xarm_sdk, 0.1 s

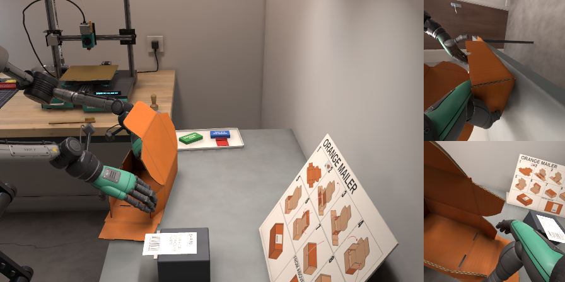R 521 -155 925, 9 39 -92, 98 -18 2, 96, tips 15 -22 117, 21 113 120, 4 113 122, -12 114 118, -28 109 99. L 587 119 883, 73 -6 -68, 13 99 5, 6, tips 14 -34 124, 21 -54 126, 4 -56 124, -13 -54 121, -28 -53 109. Base. Camera 691 -1222 1571, 4 91 -41, 100 -4 -1
right.set_servo_cartesian([521.2, -154.6, 925.3, 178.8, -23.6, 80.1])
right.set_gripper_position(850)
right.move_thumb(15.3, -22.2, 117.4)
right.move_index(21.5, 113.0, 120.1)
right.move_middle(4.1, 112.9, 121.7)
right.move_ring(-12.3, 114.3, 117.5)
right.move_little(-27.8, 109.3, 98.9)
left.set_servo_cartesian([586.6, 118.7, 883.4, 176.1, 47.4, 169.8])
left.set_gripper_position(51)
left.move_thumb(13.7, -34.2, 123.9)
left.move_index(20.8, -54.2, 125.7)
left.move_middle(4.1, -55.8, 123.9)
left.move_ring(-12.8, -53.8, 121.3)
left.move_little(-27.7, -52.6, 108.8)
base.move(0.0, 0.0, 0.0)

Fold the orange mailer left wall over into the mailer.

right.set_servo_cartesian([497.2, -157.0, 956.3, 168.0, -19.7, 87.3])
right.move_thumb(14.7, -23.4, 117.0)
right.move_index(21.5, 100.6, 125.7)
right.move_middle(4.1, 100.7, 125.7)
right.move_ring(-12.3, 102.0, 121.6)
right.move_little(-27.8, 99.2, 105.4)
left.set_servo_cartesian([586.8, 119.1, 867.6, 175.8, 49.9, 168.7])
left.set_gripper_position(0)
left.move_thumb(15.8, -45.9, 120.4)
left.move_index(20.5, -47.7, 123.0)
left.move_middle(4.6, -55.1, 123.8)
left.move_ring(-12.6, -52.9, 121.0)
left.move_little(-27.3, -52.7, 109.5)
base.move(-0.1, 0.0, 0.0)
